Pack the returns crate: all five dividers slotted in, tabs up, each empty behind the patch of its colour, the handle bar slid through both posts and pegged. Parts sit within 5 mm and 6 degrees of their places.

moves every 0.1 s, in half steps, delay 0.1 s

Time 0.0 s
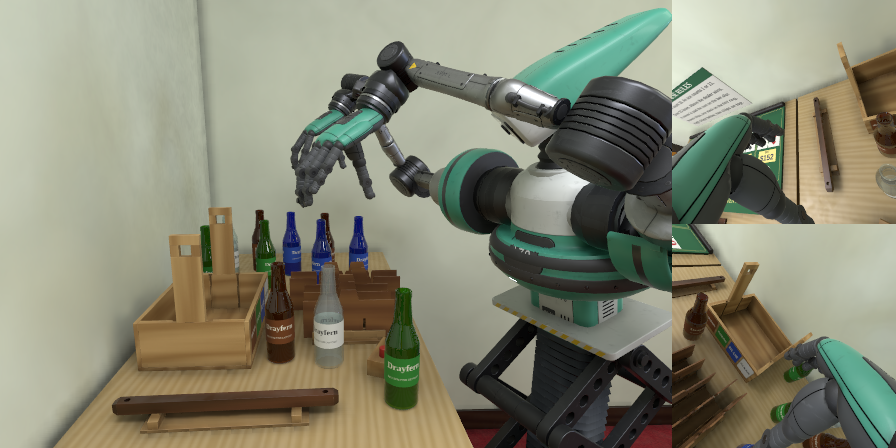C513 R487527523500600500409500458096t515488623i521606624m504606625r487607622l472604602e551539574 L496530424500600500591500542096t515512623i521394624m504394625r487393622l472396602e568506369

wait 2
Li501500500r500511501l500502501
Li502500500m501500500r500542494l502524507
Li502500500m502500500r502563467l506554496
Lr503550448l507560468
Ll505538455
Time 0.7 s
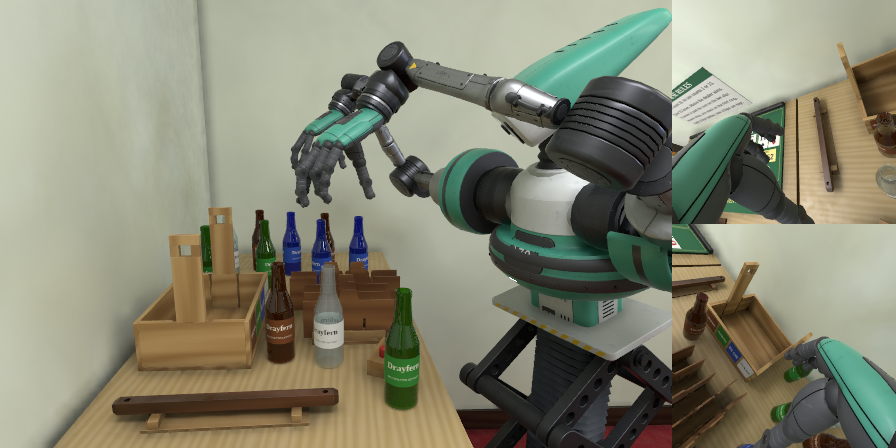C513 R487527523500600500409500458096t515488623i521606624m504606625r487607622l472604602e551539574 L496530424500600500591500542096t515512623i523394624m505394625r488451602l476439605e568506369

Ll501511465
Ll500500486
Lr500499495l500499494
hold
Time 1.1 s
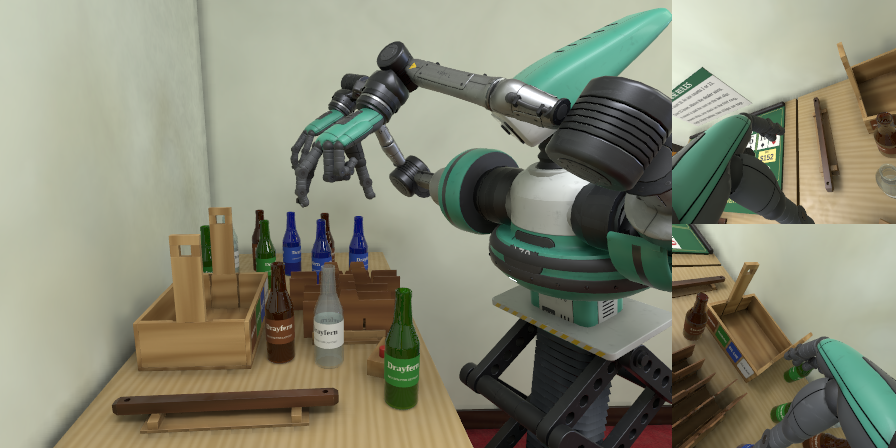C513 R487527523500600500409500458096t515488623i521606624m504606625r487607622l472604602e551539574 L496530424500600500591500542096t515512623i523394624m506394625r490461570l478462562e568506369

Ri501500500r500489501l500498501
Ri502500500m501500500r500458494l502476507
Ri502500500m502500500r502437467l506446496
Rm502500500r503450448l507440468
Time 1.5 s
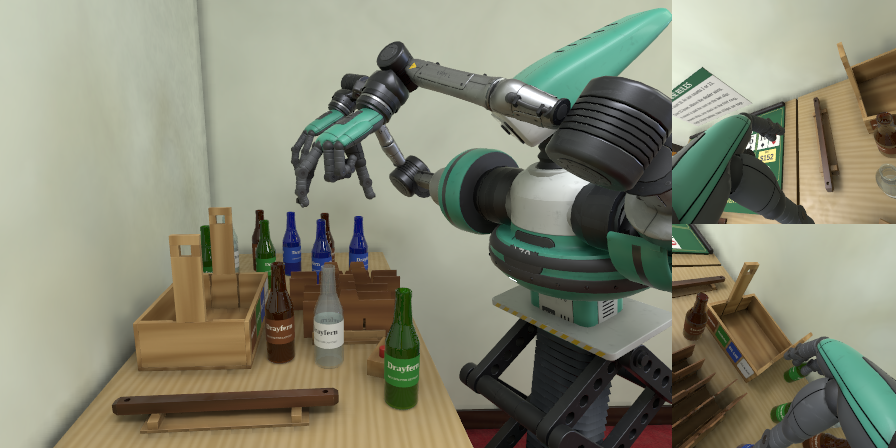C513 R487527523500600500409500458096t515488623i522605624m504606625r487589622l472597606e551539574 L496530424500600500591500542096t515512623i523394624m506394625r490460566l479461560e568506369

Rl505463455
Rl501489465
Rl500500486
Rr500501495l500501494
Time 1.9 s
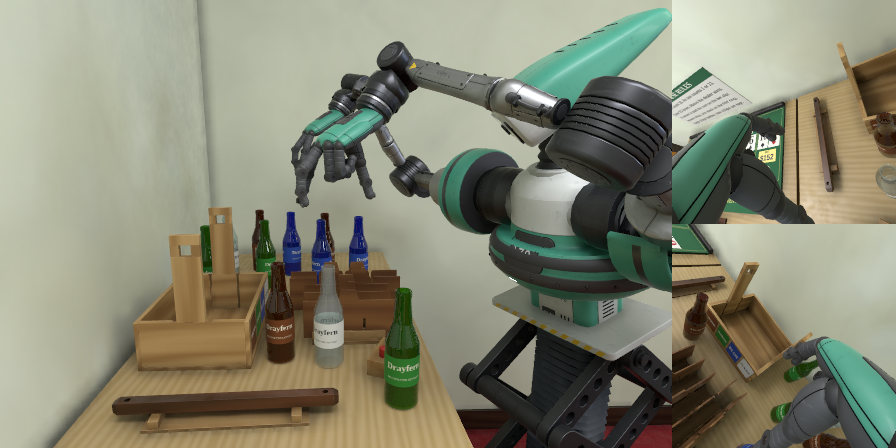C513 R487527523500600500409500458096t515488623i523606624m506606625r490539571l479538566e551539574 L496530424500600500591500542096t515512623i523394624m506394625r490460566l479461560e568506369

R502492501 L502492501e493508502
R504476501r500500498e494488500 L504474501499500502500e481520506
R504458501499500502500r500500499e486476497 L504456501e476522512
R502454501e488470498 L504454501e478518518
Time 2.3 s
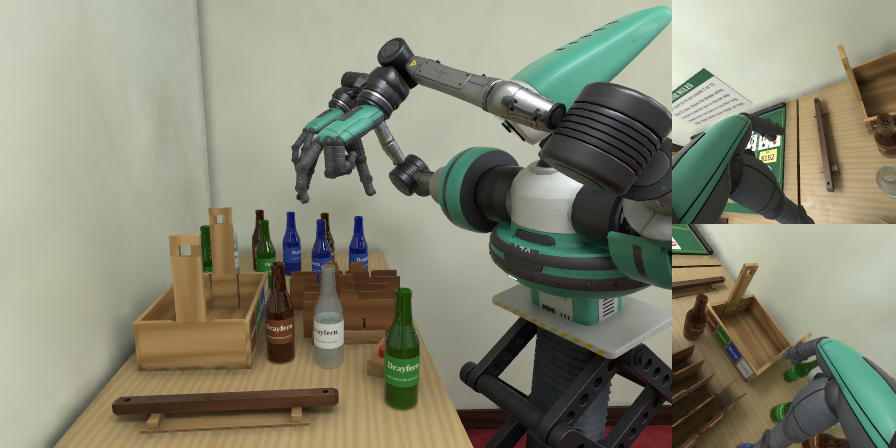C513 R487524523501600500409500458096t515488623i523606624m506606625r490540567l479539560e550538573 L496527425499600500591501542096t515512623i523394624m506394625r490460566l479461560e566508369

R502468501e496472500 L502466501e485510516
R501480498e499478502 L500480500e493506512
R499482497e501480503 L498484499e496504511
R498482499e501480503 L498484499e496504511
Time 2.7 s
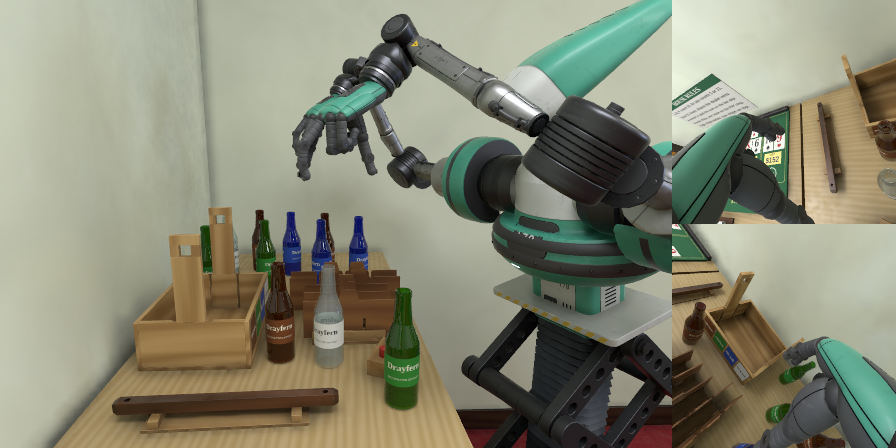C513 R488516523500600500409500458096t515488623i523606624m506606625r490540566l479539560e549531573 L497519425499600500591501542096t515512623i523394624m506394625r490460566l479461560e562511373

R498480499e501478503 L498482499e494508515
R498488499501500498500e500482500 L498488499e491520518
Re494496498 L496498499501500498500e492522516
R498502499e486512492
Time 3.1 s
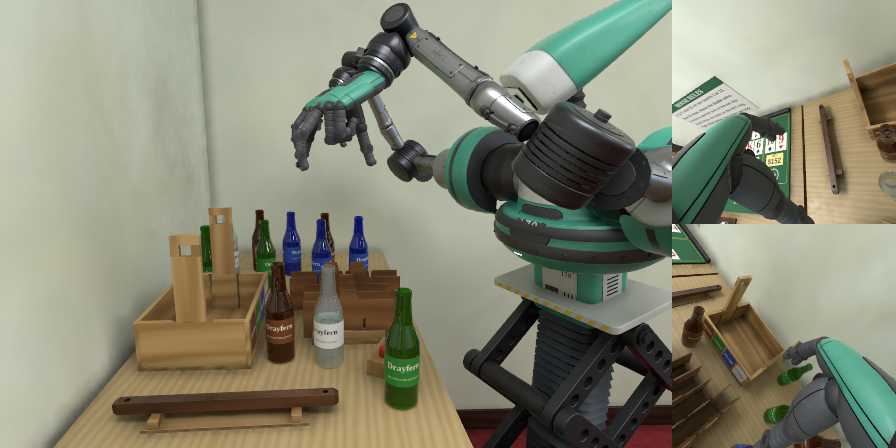C513 R487513523500600500409500458096t515488623i523606624m506606625r490540566l479539560e549527573 L496516424499600500591501542096t515512623i523394624m506394625r490460566l479461560e561512376

Re488512493 Le499506502
hold
hold
B501498496
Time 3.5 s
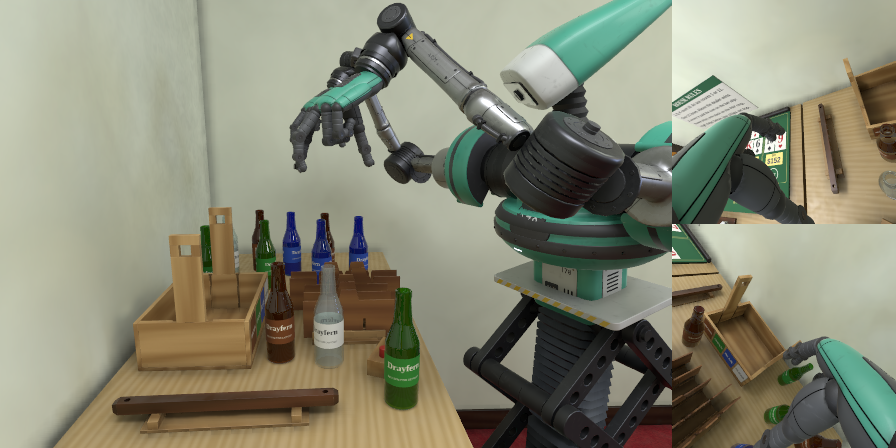C513 R486513523500600500409500458096t515488623i523606624m506606625r490540566l479539560e547528572 L495516424500600500591500542096t515512623i523394624m506394625r490460566l479461560e561514377

B504493485
B509486468
B514479453
B517473441
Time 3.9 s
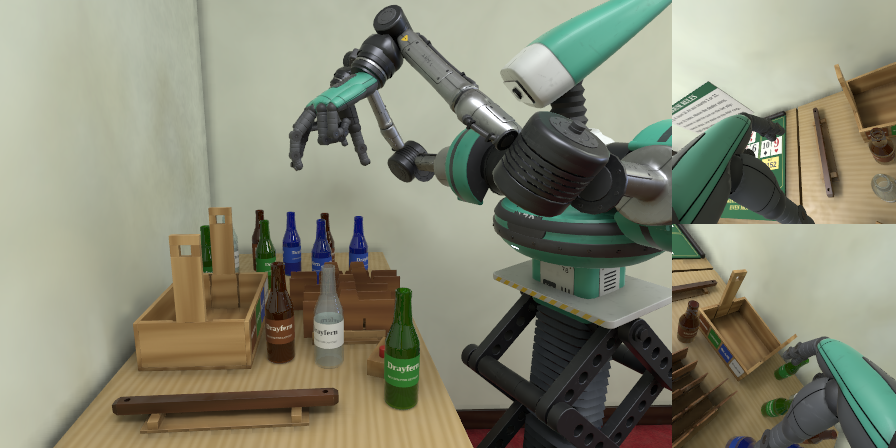C513 R488513533500600501407500464096t515488623i523606624m506606625r490540566l479539560e551529581 L490517434500600500593500536096t515512623i523394624m506394625r490460566l479461560e548514385

B519470434
B519469431
R504498500 B519469433
B517472439
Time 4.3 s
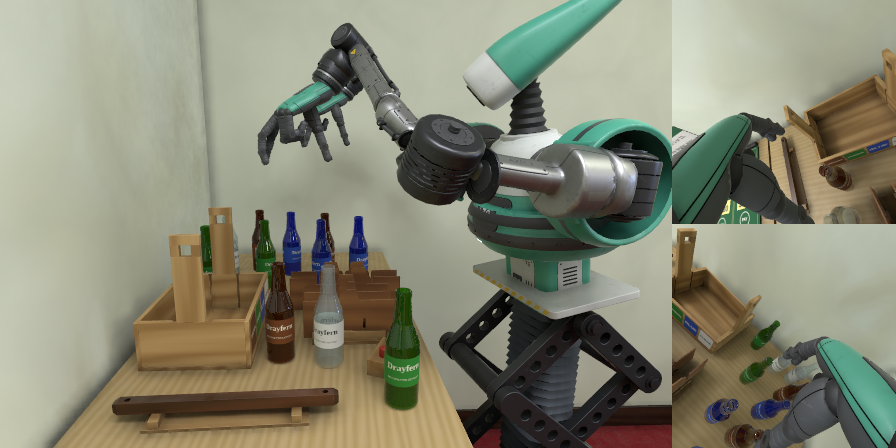C513 R490514562501600500402501480096t515488623i523606624m506606625r490540566l479539560e560529596 L475517465500600500598500520096t515512623i523394624m506394625r490460566l479461560e528514403

B514478449
B510484463
B506491480
hold
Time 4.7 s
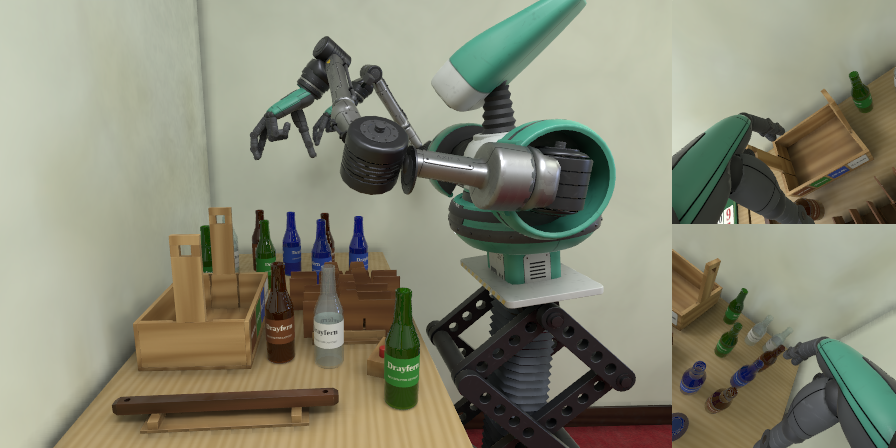C513 R498514589501600499400501496096t515488623i523606624m506606625r490540566l479539560e573529610 L468517495500600499600500503096t515512623i523394624m506394625r490460566l479461560e509514426

hold
hold
hold
hold
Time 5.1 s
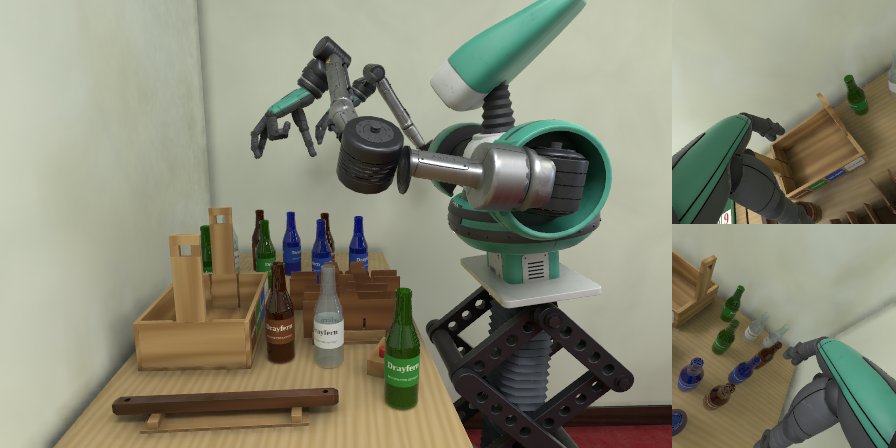C513 R499513588500600500400500497096t515488623i523606624m506606625r490540566l479539560e573529610 L468517494500600500600500503096t515512623i523394624m506394625r490460566l479461560e509514425

L499500504500506500500t500497501i500506501m500503500
L502500501498512499500t500492501i500511501m500508500e502494484
L505504498497520501500t500488501i501514501m500512500e503488475
L506508500497528501500t500489500i501512500m500512500e504492467
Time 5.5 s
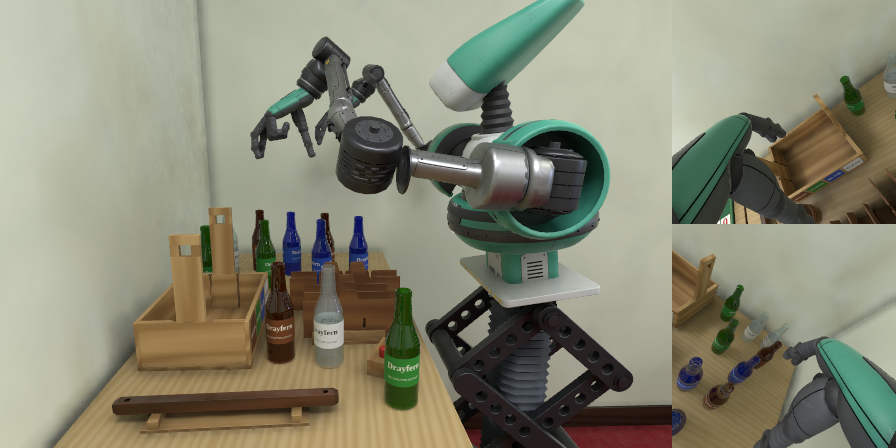C513 R499514589501600500400501497096t515488623i523606624m506606625r490540566l479539560e573529610 L468517495500600499600500497090t515506624i523404625m506399625r490460566l479461560e509513423

L511518506497534501500t500489500i500511500m500512500e504492467
L515530510496536500500t500488500i500511500m500512500e504496467
L523542513496536500500t500486500i500512500m500512500e503504469
L529554515497536501500t500488500i500512500m500512500e500524472
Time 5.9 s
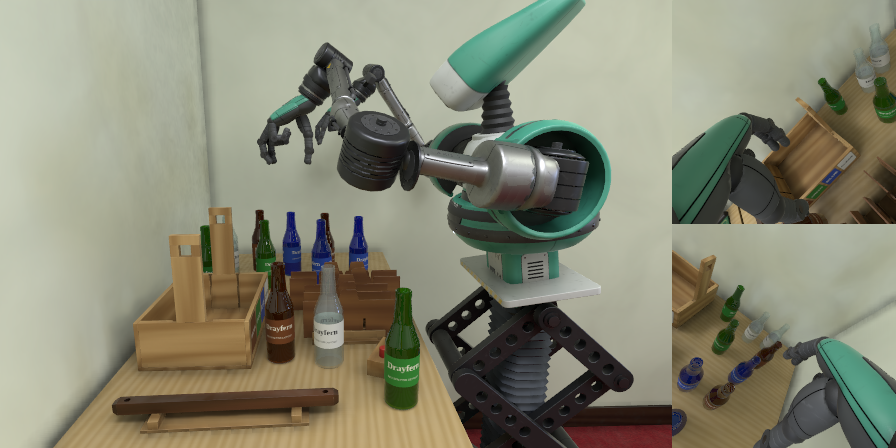C513 R499513589500600500400500497096t515488623i523606624m506606625r490540566l479539560e573529610 L471522496499600496596500472060t515491624i524419626m506415625r490460566l479461560e510513415

L535564520497536501500t500490500i500512500m500512500e498540478
L536570524497536501500t500491500i500512500m500512500e497544484
L537566527497536501500t500491500i500506500m500512500
L534562528497536501500t500490500i500505500m500505500
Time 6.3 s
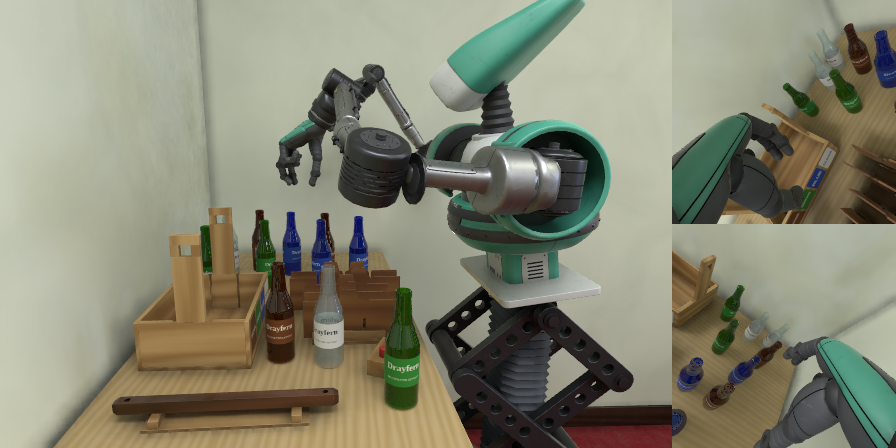C513 R499513589500600500400500497096t515488623i523606624m506606625r490540566l479539560e573529610 L478536501496600494585500447031t515478624i524434626m506431625r490460566l479461560e509521412

L532554529497536501500t500496500m500504500
L529550530497536501500t500496500
L529546530497536503500t500498499i500502499m500503499
L527546531499536504500t500492498i499504498m500504498r500500498l500499498
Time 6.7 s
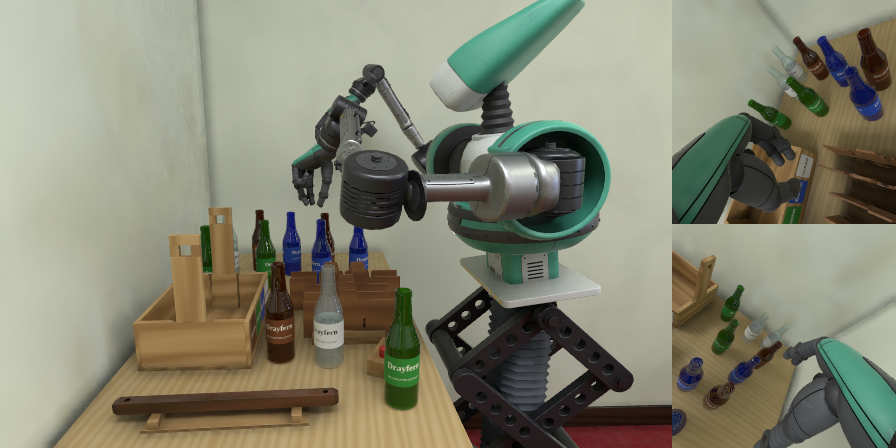C513 R499513589500600500400500497096t515488623i523606624m506606625r490540566l479539560e573529610 L484548507493600493568500426020t515471625i524437626m506436625r490460566l479461560e509528412

L524548533499536504500t500499500i500499500m501500500r499500500l500499500
L521552534499536504500r500500501
L521558534499536502500m500498501r500500501
L519560535499536502500
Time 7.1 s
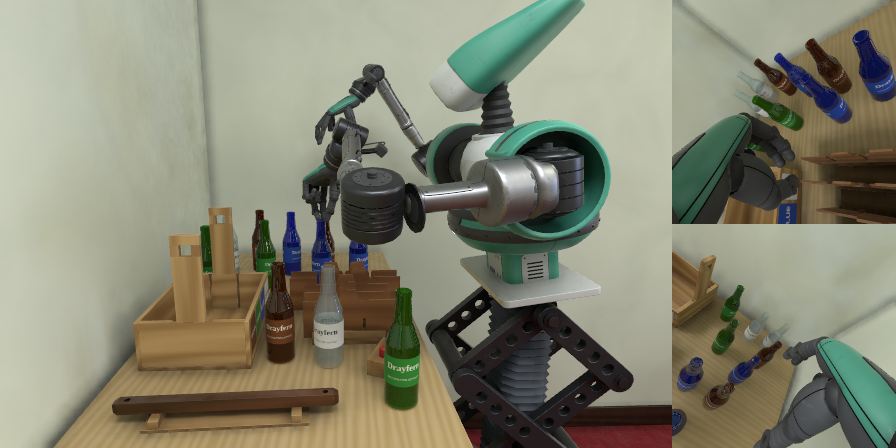C513 R499513589500600500400500497096t515488623i523606624m506606625r490540566l479539560e573529610 L489559515488599494545500411017t515469624i524437625m507437625r490460566l478461560e509535414

L517562534499534504500e502526511
L514564531500534504500e505526510
L512564524500534504500e506530507
L508558518500532504500e505528504
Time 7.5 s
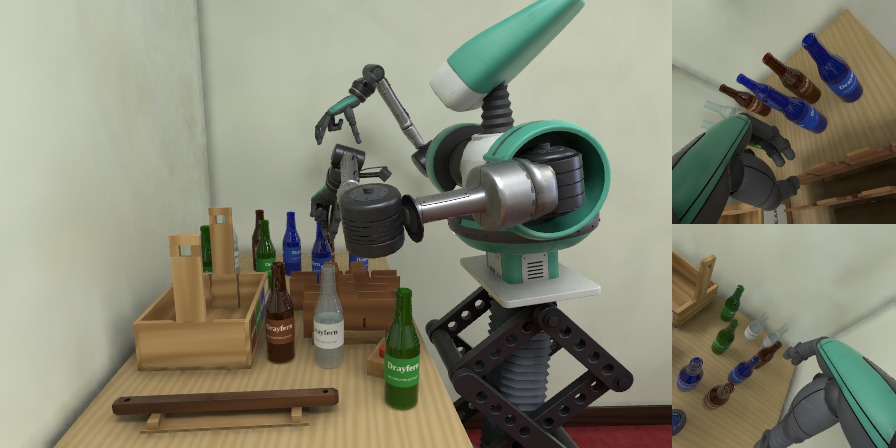C513 R499513589500600500400500497096t515488623i523606624m506606625r490540566l479539560e573529610 L492571521485599496524500403018t515470624i524437625m506437625r490460566l478460560e510539417

L505542510501526503500
L500526504502516501500
L502512501500508500500
hold
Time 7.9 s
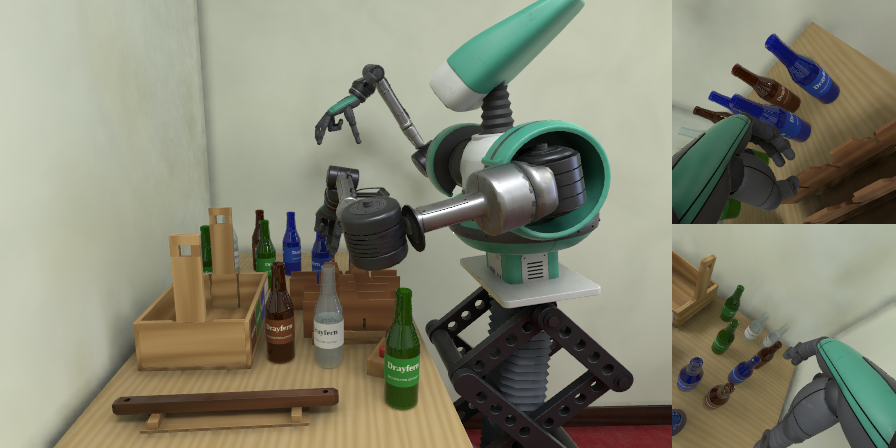C513 R499513589500600500400500497096t515488623i523606624m506606625r490540566l479539560e573529610 L493581524483598499505500400018t515470624i524437625m506437625r490460566l478460560e511544417

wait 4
L501498498
hold
hold
hold
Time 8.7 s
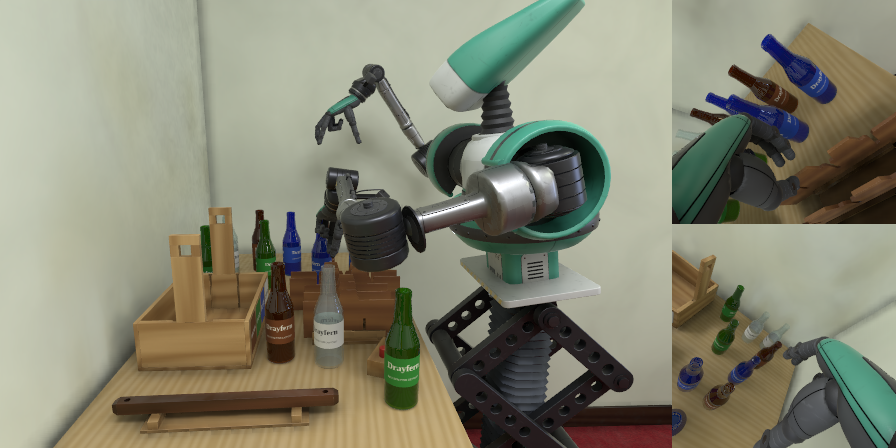C513 R499513589500600500400500497096t515488623i523606624m506606625r490540566l479539560e573529610 L494581524483598499504500400018t515470624i524437625m506437625r490460566l478460560e511544417

L501510498
L501522498
L501538498502500501500
L503546499t500497500i500503500m500503500
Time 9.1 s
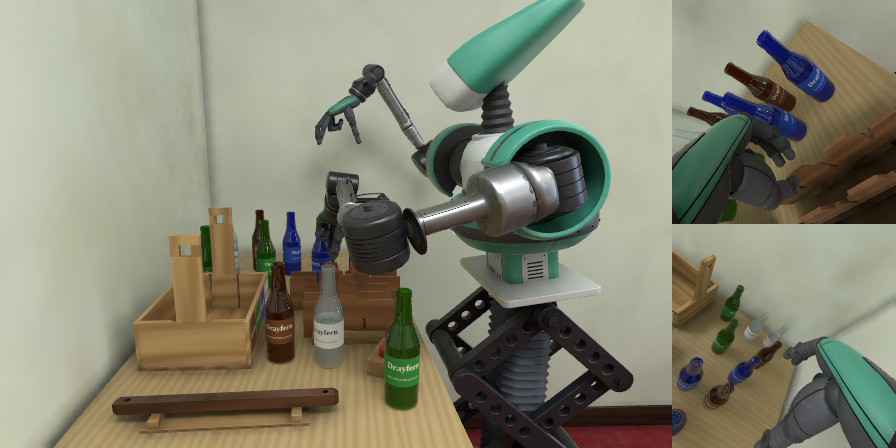C513 R499513589500600500400500497096t515488623i523606624m506606625r490540566l479539560e573529610 L494586524482598500504500400018t515470624i524437625m506437625r490460566l478460560e512547417

L502542501t500495500i500505500m500505500
L500530500t500495500i500505500m500505500
L500514500t500496500i500506500m500505500
Lt500496500i500506500m500505500
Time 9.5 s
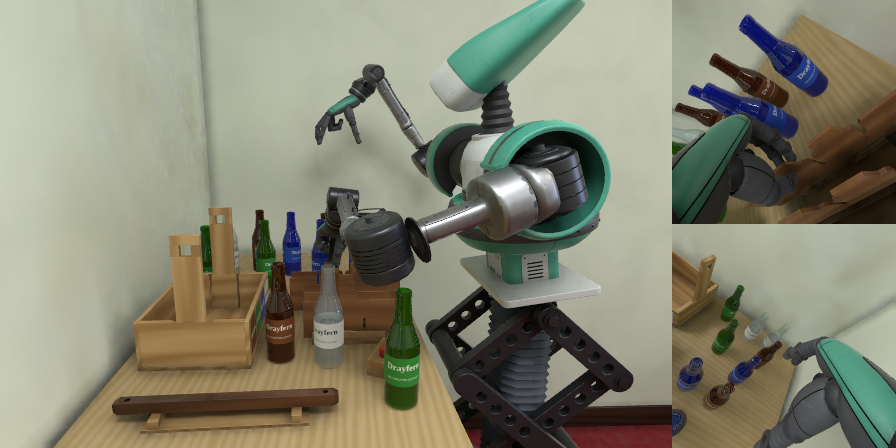C513 R499513589500600500400500497096t515488623i523606624m506606625r490540566l479539560e573529610 L494593523482598500504500400007t515465624i524442626m506442625r490460566l478460560e513550416

Lt500496500i500506500m500505500
Lt500496500i500505500m500505500
L500500500t500497499i499502499m500501499
Lt501491497i498504498m500503498r500500498l501500498
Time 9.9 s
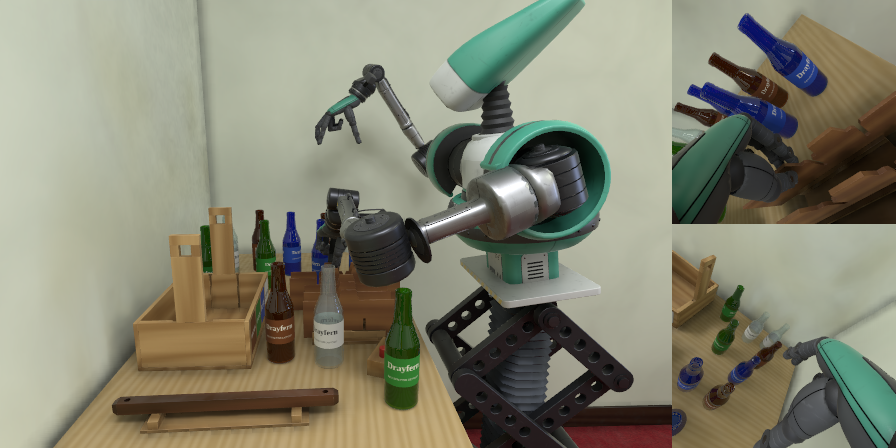C513 R499513589500600500400500497096t515488623i523606624m506606625r490540566l479539560e573529610 L494593524482598500504501400001t515463625i524447626m506446626r490460566l478460560e513550416

Lt501485494i498507496m500505496r500500497
Lt501485494m500506497r500500497l501500497
L500498500t501485495i498509497m499507497r500500497
L500492500r500500497l501500498
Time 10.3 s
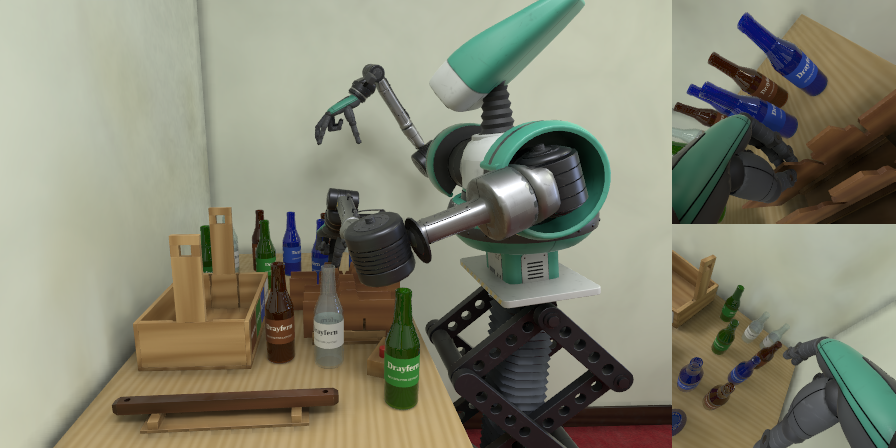C513 R499513589500600500400500497096t515488623i523606624m506606625r490540566l479539560e573529610 L494593524482598500504501400000t515461624i524447625m507446625r490460563l479460557e513550416

L500480500r500500497l500500498
L501466498r500500497l500500498
L501444498500494500500
L494424498500488500500t502485494r500499497l500499498
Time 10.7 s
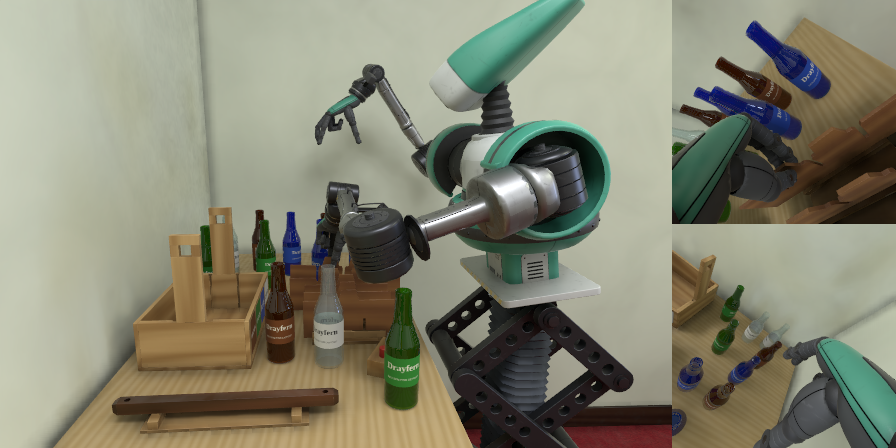C513 R499513589500600500400500497096t515488623i523606624m506606625r490540566l479539560e573529610 L494588523482598500504501400000t515461624i524447626m506447625r490460560l479460554e512548416

L484412496500478500500e487454506
L471412491501470498500e488450504
L460426487501466498500r500499498l500499498
L451444484500464500500
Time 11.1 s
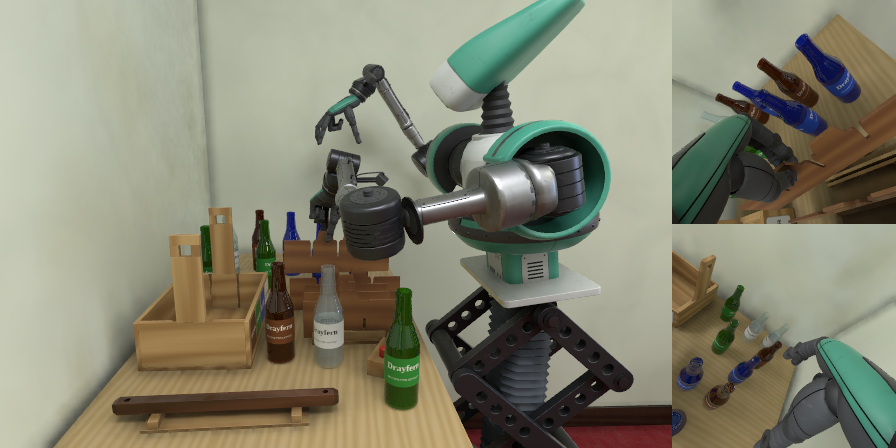C513 R499513589500600500400500497096t515488623i523606624m506606625r490540566l479539560e573529610 L488568522483599497525501403000t515461624i524447626m506447625r490459557l478459552e509538417

L446456480500464500500
L445466477501464498500r499498499
L444474472500464500500
L446478467500464500500
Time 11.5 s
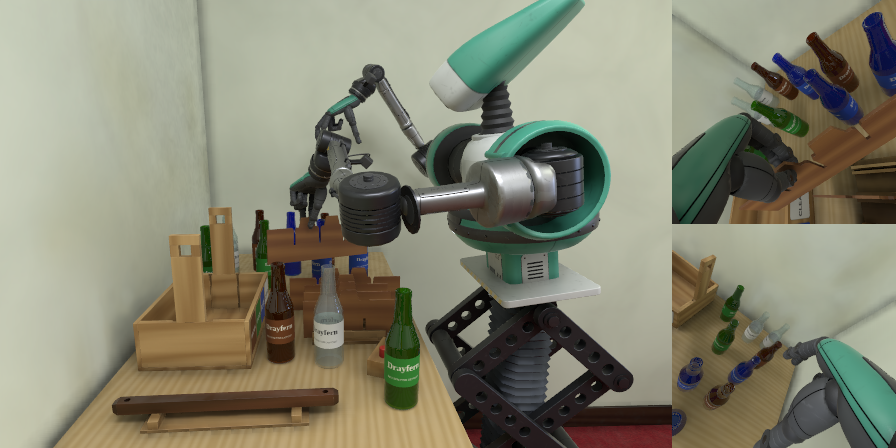C513 R499513589500600500400500497096t515488623i523606624m506606625r490540566l479539560e573529610 L476560516485599493550501414000t515461624i524447626m506447625r490457556l478458551e509533417

L450480462502464501500
L452482456502464501500
L454484451502464501500
L458488448500464500500
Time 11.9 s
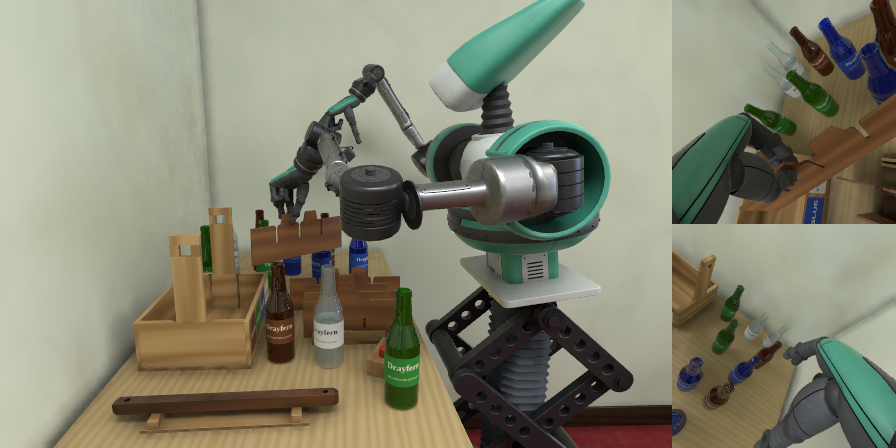C513 R499513589500600500400500497096t515488623i523606624m506606625r490540566l479539560e573529610 L467557508487599491569502428000t515461624i524447626m506447625r490457556l478458551e509531415

L457492443500464500500
L457494443500464500500e504488478
L459498444502464501500e503488480
L457500443502464501500
